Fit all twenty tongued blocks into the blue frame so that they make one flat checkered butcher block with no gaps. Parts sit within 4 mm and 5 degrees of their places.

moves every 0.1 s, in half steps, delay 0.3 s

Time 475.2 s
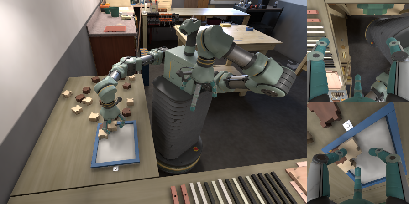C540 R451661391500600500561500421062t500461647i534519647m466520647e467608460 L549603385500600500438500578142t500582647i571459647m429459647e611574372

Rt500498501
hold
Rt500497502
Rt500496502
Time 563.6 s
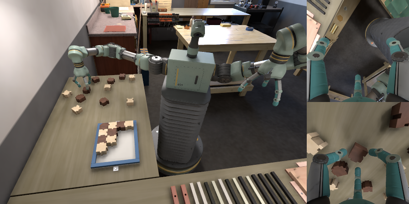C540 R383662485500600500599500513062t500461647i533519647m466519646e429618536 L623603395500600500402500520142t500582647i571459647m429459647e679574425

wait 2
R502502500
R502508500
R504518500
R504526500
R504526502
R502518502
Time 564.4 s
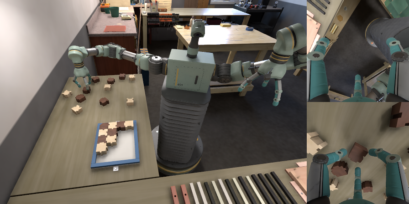C540 R384663485500600500599500513062t500461647i533519647m466519646e429619536 L623603395500600500402500520142t500582647i571459647m429459647e679574425

R502508502
hold
hold
Rt500505500i496498500m503498500
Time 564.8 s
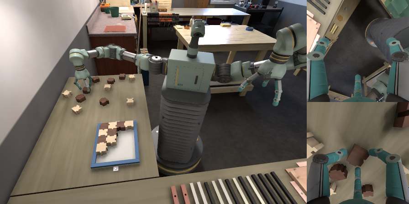C540 R384667485500600500599500513062t500461647i533519647m466519646e430620537 L623603395500600500402500520142t500582647i571459647m429459647e679574425

Rt500512500i490494500m510494500
Rt500512500i489494500
Rt500513500i489494500m510494500
Rt500503498i495497498m504498498
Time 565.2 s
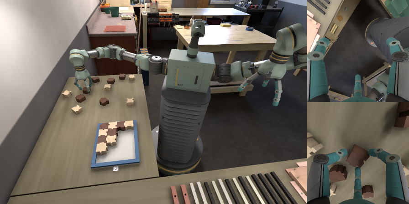C540 R384668485500600500599500513057t500464647i532519647m468518646e430621537 L623603395500600500402500520142t500582647i571459647m429459647e679574425

Rt500506496i490494495m510495496
Rt500510494i485491492m516492493
Rt500511496
Ri485492494
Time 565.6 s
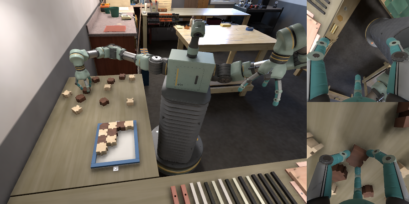C540 R384668485500600500599500513048t500470648i528517648m471517647e430621537 L623603395500600500402500520142t500582647i571459647m429459647e679574425

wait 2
R502492502i485493495
R502486500
R502470500
R504452496
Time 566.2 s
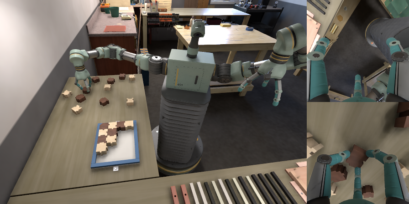C540 R384668485500600500599500513047t500470646i527516646m472516646e430621537 L623603395500600500402500520142t500582647i571459647m429459647e679574425

R509438487500494500500
R516434467500488500500
R530446436500478500500e479484458
R545462405500468500500e472496444
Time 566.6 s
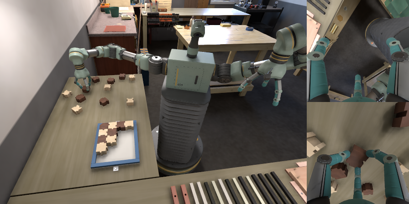C540 R384664485500600500599500513047t500470646i527516646m472516646e429619537 L623603395500600500402500520142t500582647i571459647m429459647e679574425

R556478378500458500500e465504425
R564488360500452500500e460508407
R568494350500448500500
R571496346500448500500
